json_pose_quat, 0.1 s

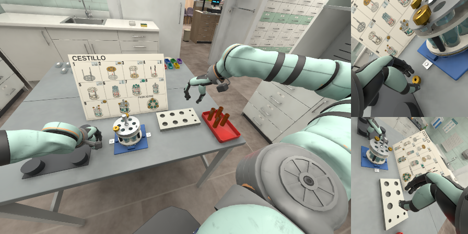R 397 -371 202, 0 0 -100, 94 34 0, 28, tips 13 19 104, 20 60 105, 5 59 105. L 534 4 27, 0 0 -100, -91 42 0, 28, tips 13 -19 105, 20 -59 106, 5 -60 106. Base. Camera 139 -54 498, 52 -47 -71, -60 -80 9
{"right": {"position": [0.397, -0.371, 0.202], "rotation": [0.003, 0.572, 0.820, -0.001], "gripper": 0.028, "thumb": [0.013, 0.019, 0.104], "index": [0.020, 0.060, 0.105], "middle": [0.005, 0.059, 0.105]}, "left": {"position": [0.534, 0.004, 0.027], "rotation": [0.001, 0.540, -0.842, -0.002], "gripper": 0.028, "thumb": [0.013, -0.019, 0.105], "index": [0.020, -0.059, 0.106], "middle": [0.005, -0.060, 0.106]}, "base": [0.000, 0.000, 0.000]}

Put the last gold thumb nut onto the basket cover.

{"left": {"position": [0.533, 0.005, 0.015]}}
